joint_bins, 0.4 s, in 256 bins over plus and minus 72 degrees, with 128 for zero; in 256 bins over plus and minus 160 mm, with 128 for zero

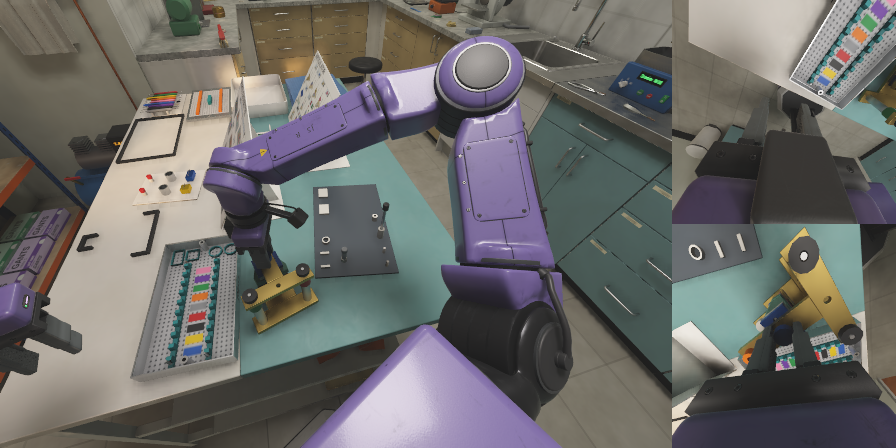R joints 134 35 49 113 96 80 164, 446 -138 142, 0 0 -100, -79 62 0, 26. L joints 141 43 49 111 -30 -93 70, 454 187 201, 0 0 -100, -16 -99 0, 42. Torso joints 737. Base. Head -40 49. Camera 110 -50 600, 51 -42 -75, -64 -77 0

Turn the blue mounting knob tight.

128 128 128 128 128 128 123 99 128 128 128 128 128 128 128 113 128 128 128 128 128 128
